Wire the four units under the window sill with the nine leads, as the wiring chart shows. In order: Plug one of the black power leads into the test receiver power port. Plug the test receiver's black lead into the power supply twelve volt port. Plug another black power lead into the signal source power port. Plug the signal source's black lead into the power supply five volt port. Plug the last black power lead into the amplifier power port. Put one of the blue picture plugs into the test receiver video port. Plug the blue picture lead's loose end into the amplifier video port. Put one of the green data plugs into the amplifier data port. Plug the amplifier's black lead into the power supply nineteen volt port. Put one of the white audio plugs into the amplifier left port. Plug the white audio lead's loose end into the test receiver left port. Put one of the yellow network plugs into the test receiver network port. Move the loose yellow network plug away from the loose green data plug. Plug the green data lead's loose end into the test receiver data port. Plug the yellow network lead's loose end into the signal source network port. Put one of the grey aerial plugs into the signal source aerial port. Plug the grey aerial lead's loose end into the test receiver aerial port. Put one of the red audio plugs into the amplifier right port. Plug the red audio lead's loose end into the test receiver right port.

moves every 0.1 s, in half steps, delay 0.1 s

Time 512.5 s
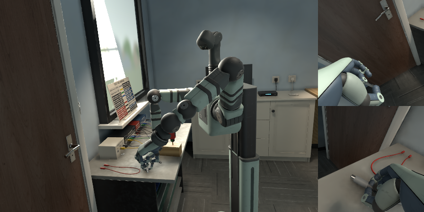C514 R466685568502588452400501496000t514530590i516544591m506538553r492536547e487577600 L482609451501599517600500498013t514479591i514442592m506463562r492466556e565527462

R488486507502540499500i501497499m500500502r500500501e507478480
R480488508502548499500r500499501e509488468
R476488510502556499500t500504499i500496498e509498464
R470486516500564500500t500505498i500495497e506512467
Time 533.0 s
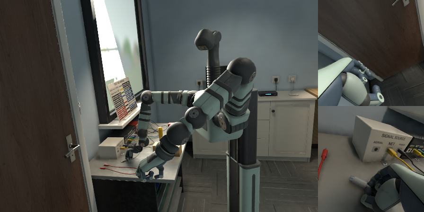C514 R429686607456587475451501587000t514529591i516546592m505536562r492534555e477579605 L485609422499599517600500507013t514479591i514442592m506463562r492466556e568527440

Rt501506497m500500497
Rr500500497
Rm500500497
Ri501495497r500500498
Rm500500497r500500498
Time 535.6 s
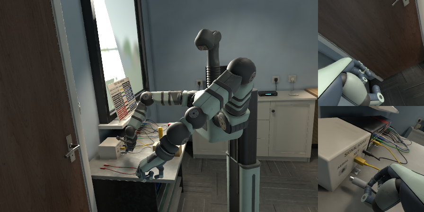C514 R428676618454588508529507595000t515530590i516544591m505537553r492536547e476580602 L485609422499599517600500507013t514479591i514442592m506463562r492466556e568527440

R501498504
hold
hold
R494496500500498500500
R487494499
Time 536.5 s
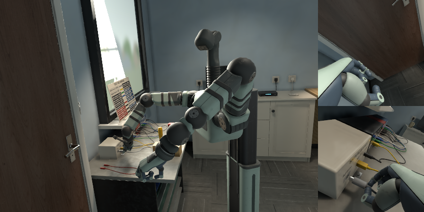C514 R425675619455589510533507594000t515530590i516544591m505537553r492536547e475582599 L485609422499599517600500507013t514479591i514442592m506463562r492466556e568527440

hold
hold
hold
R501500502497500499500
R499500503497502497500
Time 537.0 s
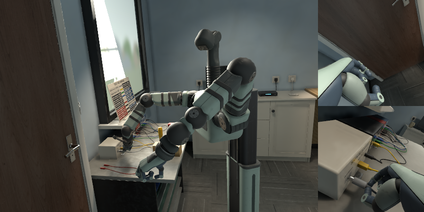C514 R424675619455589509533507594000t515530590i516544591m505537553r492536547e475582599 L485609422499599517600500507013t514479591i514442592m506463562r492466556e568527440

R496498501
R496498501499502496500
R496498501
R494500502
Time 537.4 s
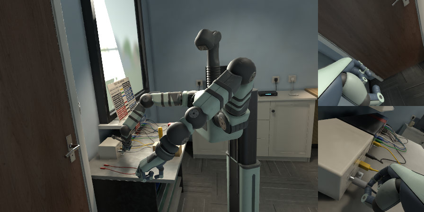C514 R423675619458590509535508593000t514530590i516544591m505537553r492536547e475582599 L486609422499599517600500507013t514479591i514442592m506463562r492466556e568527440

hold
hold
hold
R498498501501500502500t502509496i502492495
R496498501502500506500t502510495i502491495
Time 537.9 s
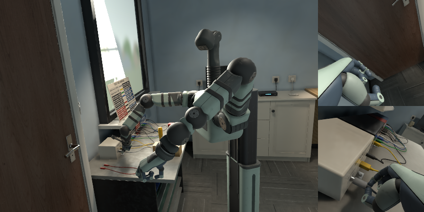C514 R423675620458590509535508593000t514530590i516544591m505537553r492536547e475583599 L486609422499599517600500507013t514479591i514442592m506463562r492466556e568527440

R494498502
R491496504
R486496503
R484496504
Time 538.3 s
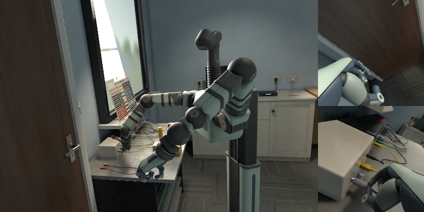C514 R422675620456589510535507593000t513531590i516544591m505537553r492536547e475583598 L486609422499599517600500507013t514479591i514442592m506463562r492466556e567527440

R482496503
R480496504
R478496504
R478496504
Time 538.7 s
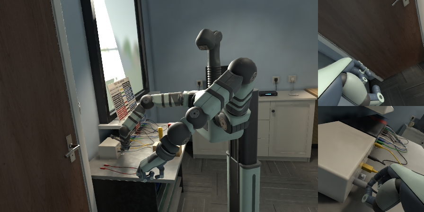C514 R421675620457590510535507593000t513531590i516545591m505537553r492536547e475584597 L486609422499599517600500507013t514479591i514442592m506463562r492466556e567527440

R477494503
R477492503
hold
hold
hold
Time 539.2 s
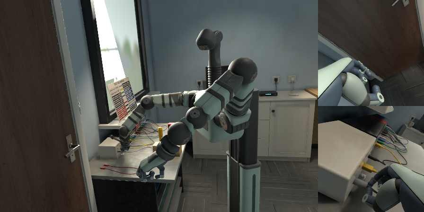C514 R421675620457590510535507593000t513531590i516545591m505537553r492536547e475585597 L486609422499598517600500507013t514479591i514442592m506463562r492466556e567527440

R488496503
R498498501
Rt502505497i501495497m500500502r500499502
R498498501t502498499i500503499m500499506r500498505
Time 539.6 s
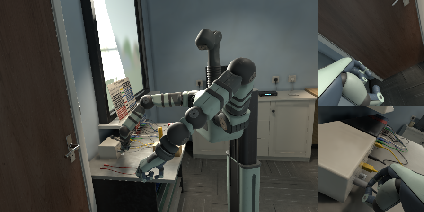C514 R421675620456589510535507593000t513531590i516545591m505537553r492536547e475584597 L485609422499599517600500507013t514479591i514442592m506463562r492466556e567527440

Rt501493500i499509500m500499506r500499505
R498496501t501492501i499509501r500499505
Rt501492502i499508501m500500502r500499504
Rt501496501i500503500m500500504r500499503
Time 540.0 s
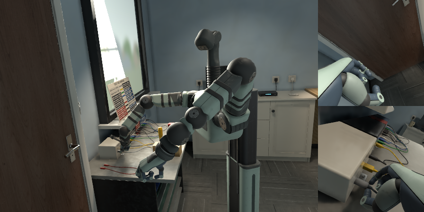C514 R420675620455589509535507594009t514524590i515554592m505536559r492534553e475584597 L485609422499599517600500507013t514479591i514442592m506463562r492466556e568527440

Rt500499500
Rt500501500i500499500r500500501
hold
R504496500
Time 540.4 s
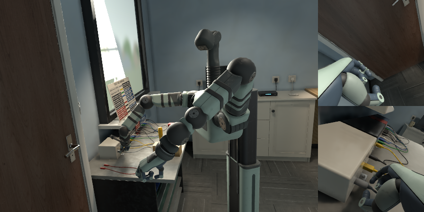C514 R421675620456589509535507593010t514523591i515555592m505536562r492534555e475584598 L486609422499599517600500507013t514479591i514442592m506463562r492466556e568527440

R511488500
R519480499
R526476496
R534474493
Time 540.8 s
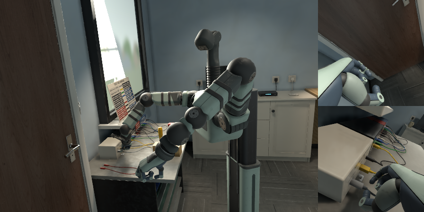C514 R423672619455589509535507594009t514524591i515555592m505536562r492534555e475581599 L485609422499599517600500507013t514479591i514442592m506463562r492466556e568527440

R546468492
R558464488
R563462485e510452509
R564462487e511446496
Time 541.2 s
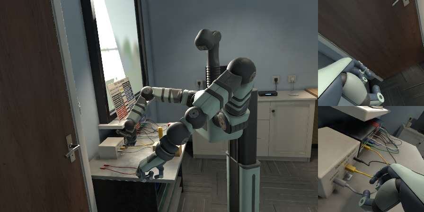C514 R434665617455589509534508594009t514524591i515555592m505536562r492534555e477572604 L485609422499599517600500507013t514479591i514442592m506463562r492466556e568527440

R553470492e510452487
R538478493e507470491
R520488496e504486494
hold
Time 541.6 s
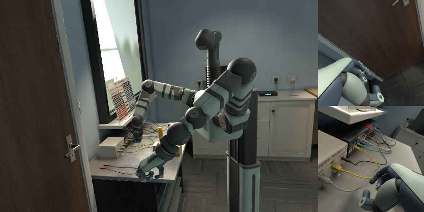C514 R444659614455589510534507594009t514524591i515555592m505536562r492534555e480561603 L486609422499598517600500507013t514479591i514442592m506463562r492466556e568527440

hold
hold
hold
R500500496 B499499499
R498500490 B498497498
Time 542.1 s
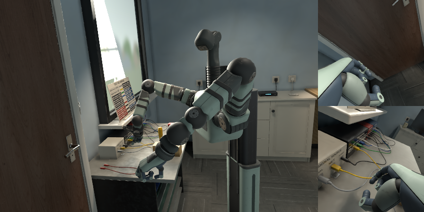C514 R444659614456589510535507594009t514524591i515555592m505536562r492534555e480561603 L485609422499599517600500507013t514479591i514442592m506463562r492466556e568527440

R494500485 B497495497
R490500480500498500500 B495494495
R490500474 B494492494
R487498467498496501500 B493491493
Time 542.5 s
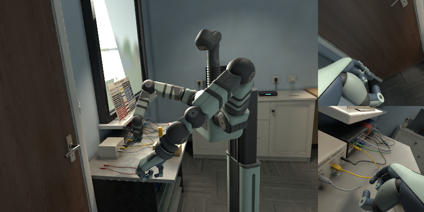C514 R444659614456589510535507593009t514524591i515555592m505536562r492534555e481562603 L485609425499599517600500505013t514479591i514442592m506463562r492466556e568527443

R483498464 B492490493
R483500462500496500500 B491489492
R483500457500496500500 B491488491
R483500457500496500500 B491488491
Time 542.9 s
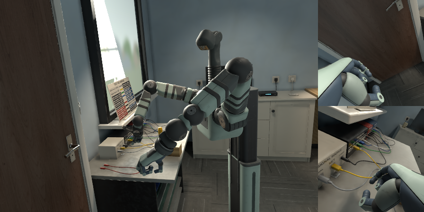C514 R444659614456589510535507593009t514524591i515555592m505536562r492534555e484564604 L485609433500599517600500503013t514479591i514442592m506463562r492466556e568527449

R482500460 B491488491
R482500460500496500500 B491488492
R483498462 B492489492
R487498467498498501500 B493490493
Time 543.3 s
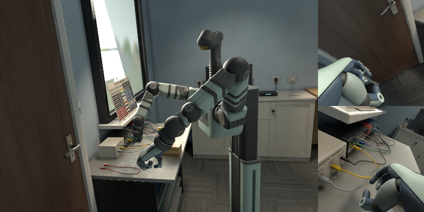C514 R444659614456589510535507593009t514524591i515555592m505536562r492534555e486565604 L485609441500599517600500501013t514479591i514442592m506463562r492466556e568527454

R487500468500498500500 B493491493
R490500476500498500500 B494493495
R493498483 B496495496
R496498489500498500500 B498497497
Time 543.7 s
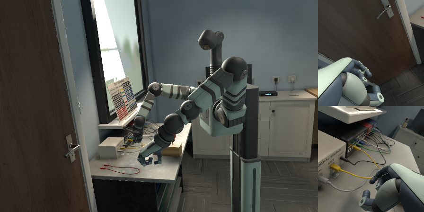C514 R444659615456589510535507593009t514524591i515555592m505536562r492534555e489567604 L485609447500599517600500499013t514479591i514442592m506463562r492466556e568527459

R498500494 B499498499
hold
hold
R503498501
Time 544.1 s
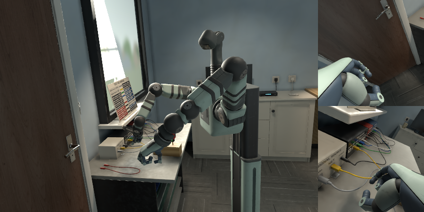C514 R444659615456589510535507593009t514524591i515555592m505536562r492534555e490568605 L484609449501599517600500498013t514479591i514442592m506463562r492466556e568527460

hold
hold
hold
R514482486499490498500t500498500i500503500e509472490
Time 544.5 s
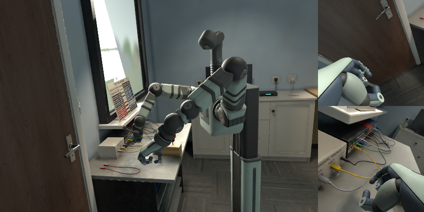C514 R444659614456589510535507593009t514524591i515555592m505536562r492534555e490567604 L485609449500599517600500498013t514479591i514442592m506463562r492466556e568527460

R526464473498476494500e517446489
R533462470496458491500t500498500
R536472471496440484500
R533480476497432482500
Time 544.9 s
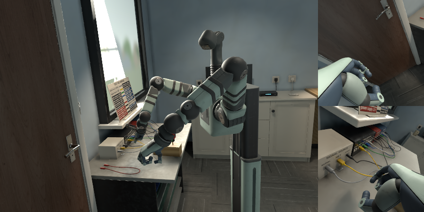C514 R449653608460592498511507599012t514522591i515557592m505536563r492534555e493558604 L485609448500598517600500498013t514479591i514442592m506463562r492466556e568527460

R529490480499430481500
R527496483501430482500
R526500483504430483500
R526504483506430483500
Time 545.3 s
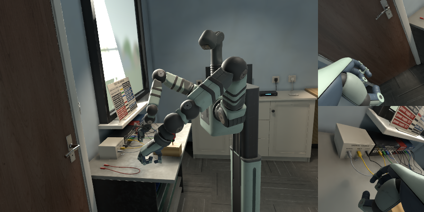C514 R457651602482597481454509588012t514522591i515558592m505536563r492534555e498546613 L484609449500599517600500498013t514479591i514442592m506463562r492466556e568527460

R526506485509430484500
R526508485510432487500
R526512485512430487500
R526516485514430488500e500504526
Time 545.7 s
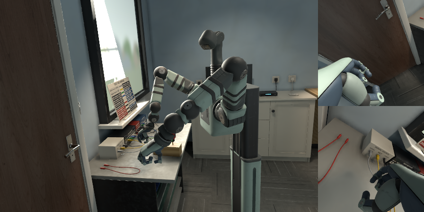C514 R462653599501599484420510559012t514522591i515558592m505536563r492534555e500544617 L485609449500599517600500498013t514479591i514442592m506463562r492466556e568527460

R526518485514430492500
R529520486515430494500
R530522488517430495500
R531524486518428497500
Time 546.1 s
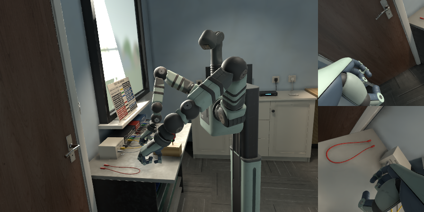C514 R468657595512599500401512511012t514522591i515558592m505536563r492534555e500545621 L484609449500599517600500498013t514479591i514442592m506463562r492466556e568527460

R533528487518430501500
R538536487516434502500
R538542487514440503500
R533542491510462503500
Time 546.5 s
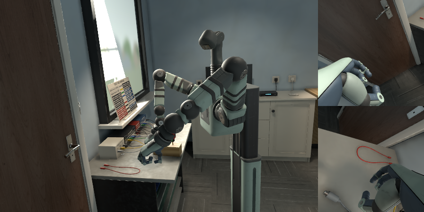C514 R475665593507598518408514462012t514522591i515558592m505536563r492534555e498549622 L485609449500599517600500498013t514479591i514442592m506463562r492466556e568527460

R528536495
R516520498500498500500
R506506500
hold
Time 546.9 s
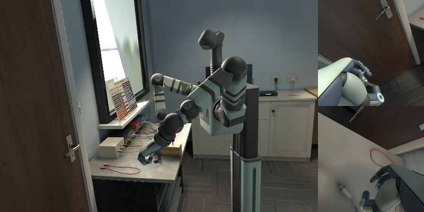C514 R480671591504597522413514452012t514522591i515558592m505536563r492534555e494555620 L485609449500599517600500498013t514479591i514442592m506463562r492466556e568527460

hold
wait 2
R499500503
hold
hold
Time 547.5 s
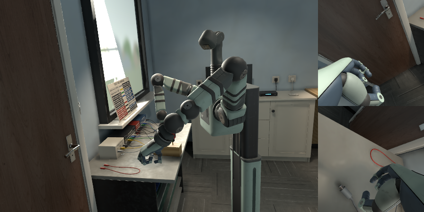C514 R479671591504598522413514452012t514522591i515558592m505536563r492534555e494555620 L485609449500599517600500498013t514479591i514442592m506463562r492466556e568527460

hold
R512514504507496506500i500499500
R523528504514492509500
R527532502517492510500
